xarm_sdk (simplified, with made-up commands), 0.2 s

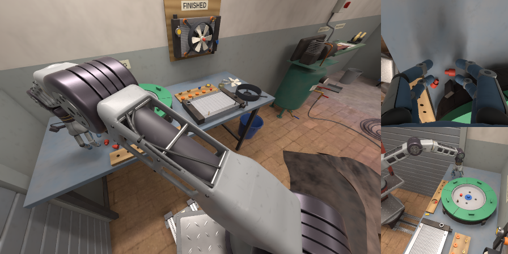R 731 602 62, 0 -5 -100, 95 32 -2, 44, tips 18 -30 147, 18 30 147, -18 30 147, -18 -30 147. Base. Camera 303 181 551, 69 -8 -72, -11 -99 0
arm.set_servo_cartesian([730.9, 601.5, 62.5, -179.1, 2.6, 108.9])
arm.set_gripper_position(295)
arm.move_thumb(18.4, -29.9, 146.7)
arm.move_index(18.4, 29.8, 146.6)
arm.move_middle(-18.4, 30.0, 146.8)
arm.move_ring(-18.4, -30.3, 147.1)
base.move(0.0, 0.0, 0.0)

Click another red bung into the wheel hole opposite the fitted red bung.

arm.set_servo_cartesian([734.5, 598.5, 46.9, -179.4, 3.8, 110.0])
arm.set_gripper_position(299)
arm.move_thumb(18.4, -30.0, 146.7)
arm.move_index(18.4, 30.4, 146.6)
arm.move_middle(-18.4, 30.1, 146.7)
arm.move_ring(-18.4, -30.3, 147.0)
base.move(0.1, 0.0, 0.0)
